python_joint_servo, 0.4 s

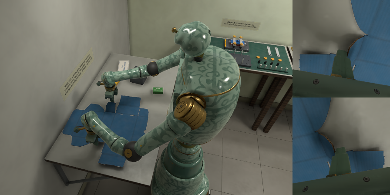R joints 51 9 -46 62 75 -116 69, 527 -139 59, 0 0 -100, 5 -100 0, 0. L joints 45 20 -42 72 79 -117 72, 512 196 59, 0 2 -100, 5 -100 -2, 0. Torso joints 408. Base. Camera 86 824 1145, 15 -69 -71, -98 -22 1
right.servo_j([0.883, 0.158, -0.799, 1.083, 1.308, -2.024, 1.208])
right.gripper.move(0.000)
left.servo_j([0.791, 0.357, -0.735, 1.261, 1.382, -2.046, 1.248])
left.gripper.move(0.000)
torso.move(0.408)
base.move(0.000, 0.000, 0.000)

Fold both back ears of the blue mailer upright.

right.servo_j([0.916, 0.060, -0.823, 1.033, 1.298, -2.033, 1.271])
left.servo_j([0.827, 0.269, -0.767, 1.240, 1.387, -2.078, 1.334])
